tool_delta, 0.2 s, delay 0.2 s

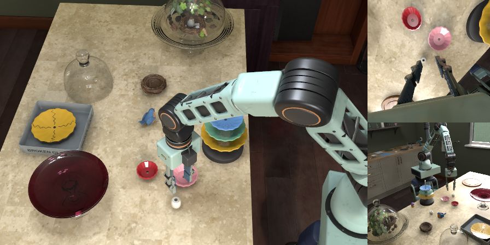R -14 1044 673, 1 100 0, 77 -1 64, 44. Base. Camera 1143, 0 77 64, 100 0 0

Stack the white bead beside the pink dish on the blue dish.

R493478521501501500500
